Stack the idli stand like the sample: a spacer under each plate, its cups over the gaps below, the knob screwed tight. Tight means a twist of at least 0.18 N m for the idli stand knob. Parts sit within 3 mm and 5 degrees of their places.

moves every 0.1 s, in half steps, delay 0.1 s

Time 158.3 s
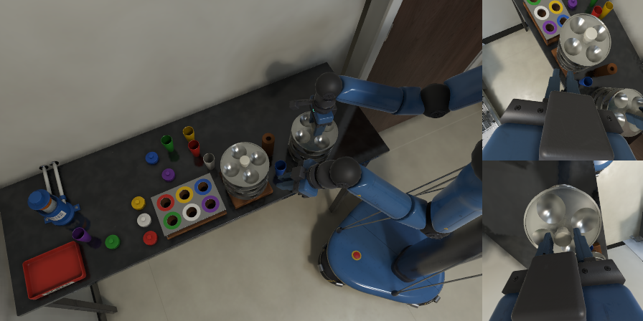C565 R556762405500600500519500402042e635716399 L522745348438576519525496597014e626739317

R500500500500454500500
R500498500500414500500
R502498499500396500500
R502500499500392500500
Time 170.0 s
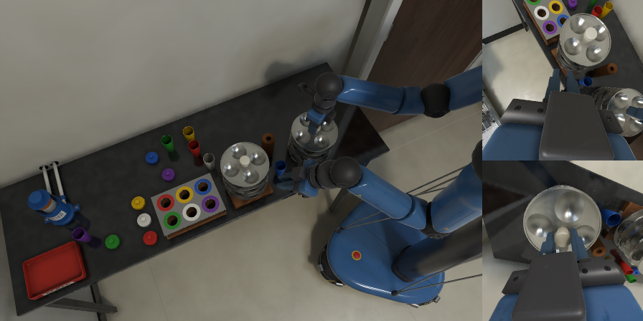C565 R556763405500600500424500435032e635716399 L523745348438576519525496597014e626738317

R500508500500610500500
R500510500500608500500
R500510500500608500500
R500510500500610500500
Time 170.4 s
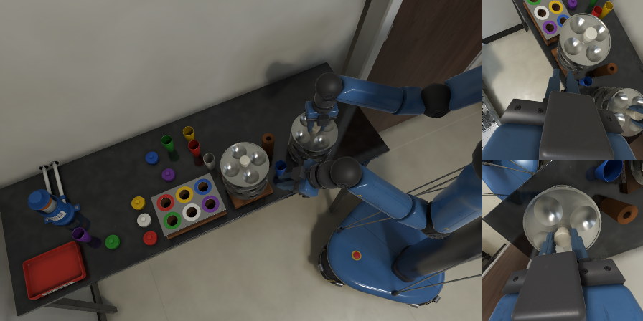C565 R556763405500600500401500511032e635716399 L523745348438576519525496597014e626738317

R500510500500610500500
R500510500500610500500
R500510500500610500500
R500510500500610500500
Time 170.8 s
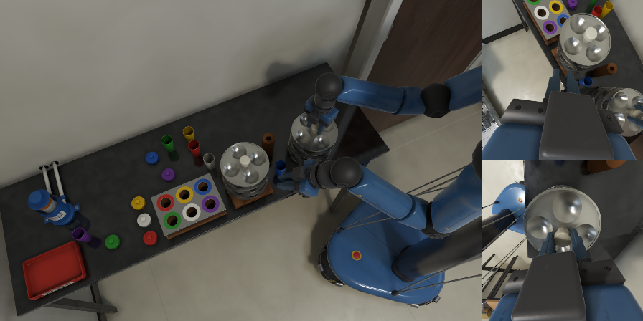C565 R556763405500600500441500581032e635716399 L523745348438576519525496597014e626739317

R500510500500610500500
R500510500500610500500
R500510500500610500500
R500510500500608500500
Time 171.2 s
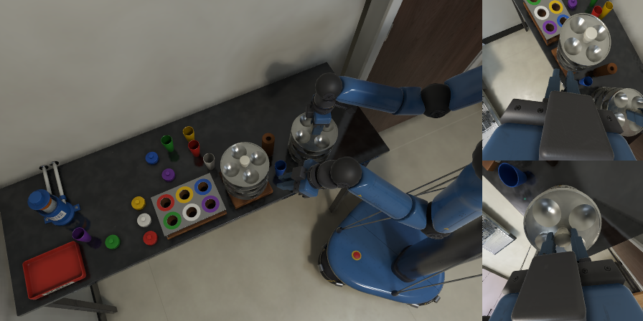C565 R556763405500600500520500598032e635716399 L523745348438576519525496597014e626739317

R500510500500608500500
R500510500500610500500
R500510500500610500500
R500510500500610500500
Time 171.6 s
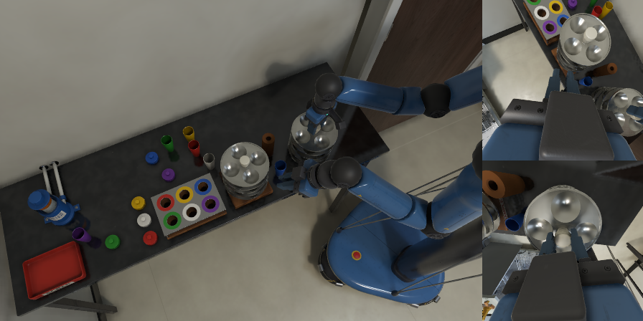C565 R556763405500600500585500552032e634716399 L523745348438576519525496597014e626739317

R500510500498610501500
R500510500498610501500
R500508500500610500500
R500508500500610500500
